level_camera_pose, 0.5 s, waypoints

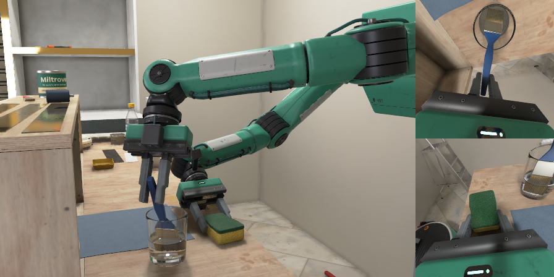R 18 333 806, 38 51 -77, -90 -1 -44, 55. L -95 199 601, -9 89 -44, 98 0 -20, 17. Camera 351, 0 17 99, 100 1 0
R504583451538551423410499456055 L476550400491589456598500480017

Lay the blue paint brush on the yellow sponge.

R504583451538551423410499456053 L476531395491590458598502482000
